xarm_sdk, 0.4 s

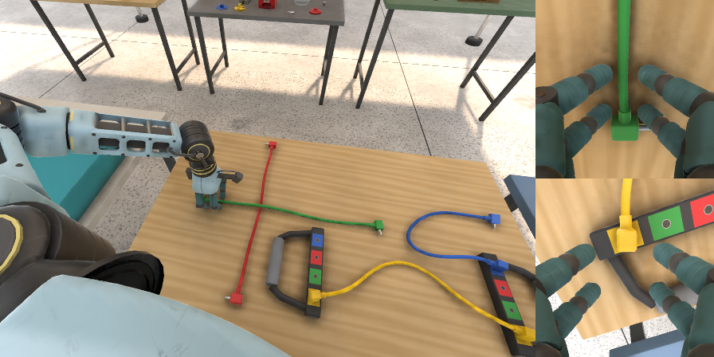R 411 -392 74, 3 21 -98, 100 4 4, 43, tips 18 -30 131, 19 29 131, -19 29 131, -19 -29 131. L 363 357 17, 0 0 -100, -93 -38 0, 19, tips 18 18 131, 19 -17 131, -19 -19 131, -19 19 131. Base. Camera 118 38 589, 53 31 -79, 51 -86 0
right.set_servo_cartesian([411.2, -391.9, 74.2, 177.5, -11.9, 92.6])
right.set_gripper_position(328)
right.move_thumb(18.3, -29.9, 130.9)
right.move_index(18.6, 29.5, 131.3)
right.move_middle(-18.6, 29.3, 131.3)
right.move_ring(-18.6, -29.2, 131.0)
left.set_servo_cartesian([363.3, 356.7, 17.3, 179.9, -0.2, -67.8])
left.set_gripper_position(143)
left.move_thumb(18.4, 17.8, 131.3)
left.move_index(18.6, -17.2, 131.3)
left.move_middle(-18.6, -19.2, 131.1)
left.move_ring(-18.6, 19.3, 131.1)
base.move(0.0, 0.0, 0.0)

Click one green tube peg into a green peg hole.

right.set_servo_cartesian([410.9, -391.8, 74.4, 177.5, -11.9, 92.6])
right.set_gripper_position(332)
right.move_thumb(18.3, -30.0, 130.8)
right.move_index(18.6, 30.1, 131.2)
right.move_middle(-18.6, 30.1, 131.2)
right.move_ring(-18.6, -29.3, 131.0)
left.set_servo_cartesian([359.9, 364.3, 13.8, 180.0, -0.3, -67.8])
left.set_gripper_position(0)
left.move_thumb(18.4, 8.0, 131.3)
left.move_index(18.6, -7.7, 131.3)
left.move_middle(-18.6, -11.3, 131.1)
left.move_ring(-18.6, 11.5, 131.1)
